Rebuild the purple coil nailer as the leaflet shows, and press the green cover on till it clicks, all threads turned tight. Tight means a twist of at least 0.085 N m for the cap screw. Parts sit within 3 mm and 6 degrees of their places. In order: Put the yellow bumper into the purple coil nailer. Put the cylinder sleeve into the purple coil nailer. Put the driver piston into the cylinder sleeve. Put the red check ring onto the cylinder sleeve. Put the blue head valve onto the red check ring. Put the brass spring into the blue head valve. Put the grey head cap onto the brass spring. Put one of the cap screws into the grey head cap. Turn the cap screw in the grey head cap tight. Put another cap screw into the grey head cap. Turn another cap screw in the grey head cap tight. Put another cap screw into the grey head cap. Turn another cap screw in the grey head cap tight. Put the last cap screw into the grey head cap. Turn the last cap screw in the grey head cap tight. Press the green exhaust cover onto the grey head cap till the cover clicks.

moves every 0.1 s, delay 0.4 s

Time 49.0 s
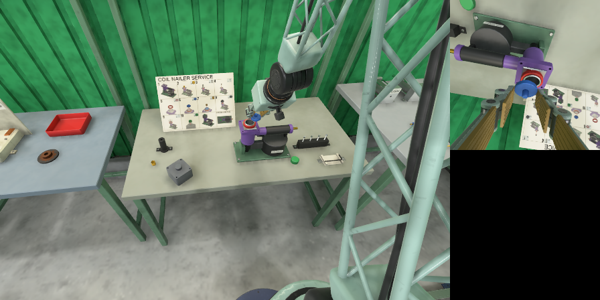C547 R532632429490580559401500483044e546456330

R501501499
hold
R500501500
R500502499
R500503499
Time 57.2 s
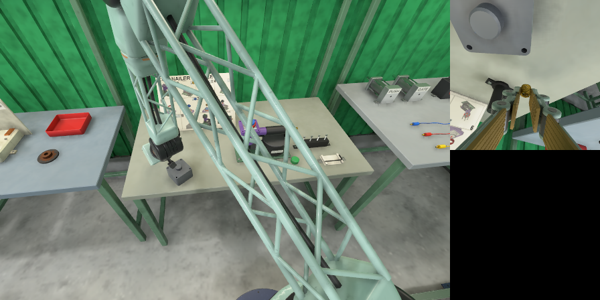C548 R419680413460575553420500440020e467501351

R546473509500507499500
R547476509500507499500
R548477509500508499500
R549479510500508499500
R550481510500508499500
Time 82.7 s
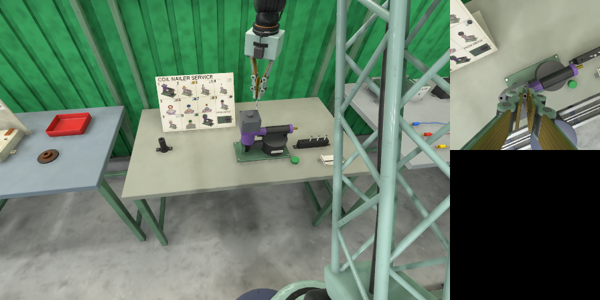C548 R535618444501600500590499457007e542467346

R501504500
R501506500
R500506500
R500505500
R500505500
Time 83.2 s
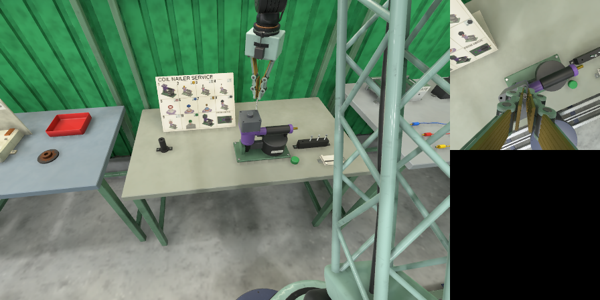C548 R535619444500600500590500457007e542468347

R500505500
R500505500
R500505500
R500505500
R500505500
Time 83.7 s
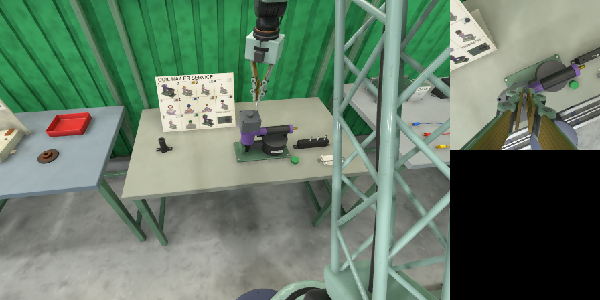C548 R535622444501600500590500457007e542469348

R500506500
R500506500
R500505500
R500505500
R500506500
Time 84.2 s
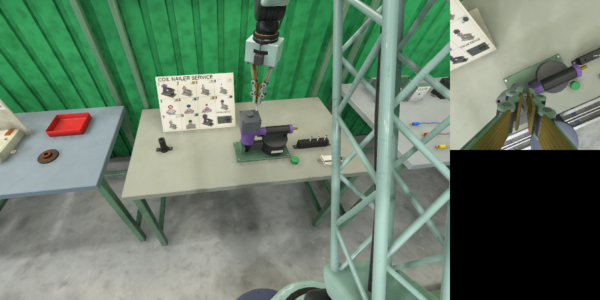C548 R535624444501600500590500457007e542469349

R500506500
R501505500
R501505500
R500505500
R500505500
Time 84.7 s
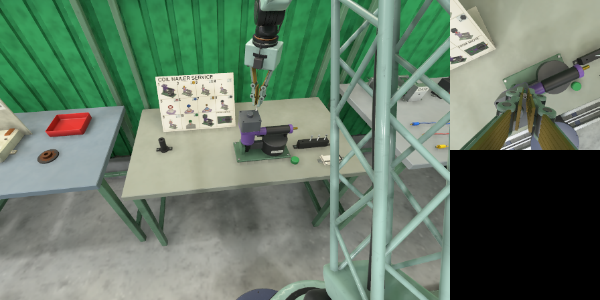C548 R535628444501600500590500457007e542471351

R500505500
R500506500
R500506500
R500505500
R500505500
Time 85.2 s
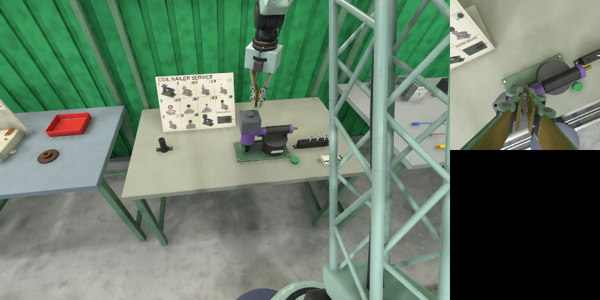C548 R536631444501600500590500457007e542472352

R500505500
R500505500
R500503500
R500500500
hold
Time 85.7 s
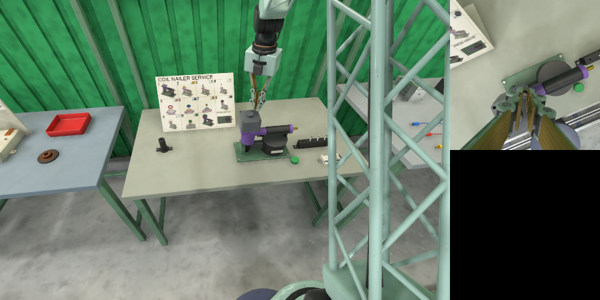C548 R536634444501600500590500457007e542473354

hold
hold
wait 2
R500501500
R500501500500503500500
R500501500500517500500
